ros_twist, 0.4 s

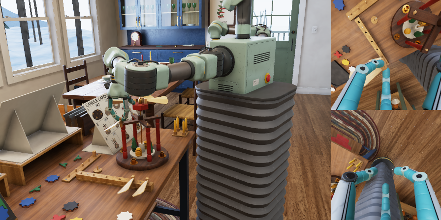R 389 -350 356, 0 0 -100, -90 -43 0, 44, tips 0 -30 146, 26 15 147, -26 15 147. L 304 460 285, 3 -4 -100, 40 -92 4, 80, tips 0 118 121, 12 -6 148, -11 -6 148. Base. Camera -618 1187 672, 65 -70 -30, -74 -67 -3

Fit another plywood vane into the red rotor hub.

right_twist: {linear: {x: 0.001, y: 0.000, z: 0.000}, angular: {x: 0.00, y: 0.00, z: 0.00}}
right_gripper: {position: 0.044}
right_thumb: {thumb_x: 0.000, thumb_y: 0.000, thumb_z: 0.000}
right_index: {index_x: 0.000, index_y: 0.000, index_z: 0.000}
right_middle: {middle_x: 0.000, middle_y: 0.000, middle_z: 0.000}
left_twist: {linear: {x: 0.092, y: -0.196, z: 0.080}, angular: {x: 0.02, y: 0.01, z: -0.02}}
left_gripper: {position: 0.065}
left_thumb: {thumb_x: 0.000, thumb_y: 0.000, thumb_z: 0.000}
left_index: {index_x: 0.000, index_y: 0.000, index_z: 0.000}
left_middle: {middle_x: 0.000, middle_y: 0.000, middle_z: 0.000}
cmd_vel: {linear: {x: 0.000, y: 0.000}, angular: {z: 0.000}}
